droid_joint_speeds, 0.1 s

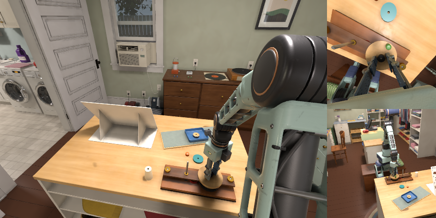R joints 19 22 5 119 -3 40 -42, 429 -102 91, -1 1 -100, 50 -87 -1, 34. Torso joints 385. Base. Camera 10 131 685, 85 -4 -52, -4 -100 0

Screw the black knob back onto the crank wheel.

[0.17, 0.02, 0.21, -0.01, -0.11, 0.02, -0.85, 0.76, 0.000, 0.000, 0.000, 0.00]
